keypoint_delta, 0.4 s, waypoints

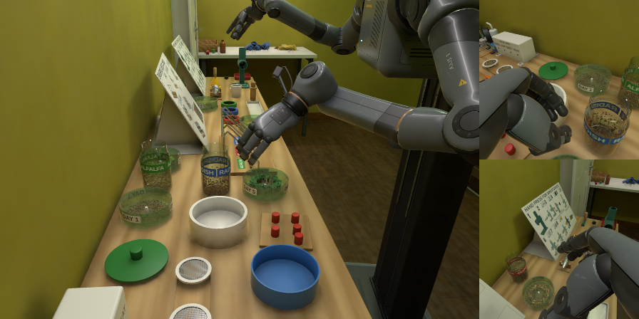R -25 137 1441, -57 82 -7, -14 -1 99, 96, tips 17 -13 122, 29 106 123, 6 107 125, -18 107 121. L 22 330 752, -44 86 27, 54 1 84, 14, tips 18 -33 122, 25 -62 123, 6 -66 124, -14 -67 121. Base. Camera 1273, 0 43 90, 100 -1 0

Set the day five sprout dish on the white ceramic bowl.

R500500500t500500500i500500500m500500500r500500500 L534539510510502510497502496t499506502i500495501m500499501r500500500
